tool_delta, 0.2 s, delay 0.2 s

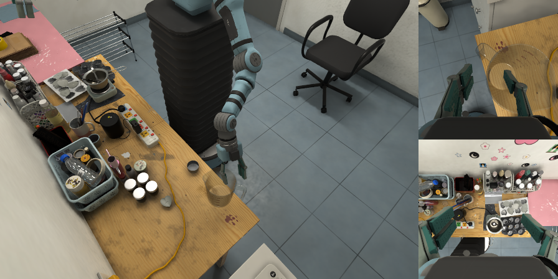R -673 443 880, -25 94 -22, -65 0 76, 120. L 96 841 423, 18 88 -44, -91 -3 -42, 62. Camera 976, 0 82 58, 100 0 0

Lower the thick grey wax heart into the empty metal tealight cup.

R500500500 L516502471
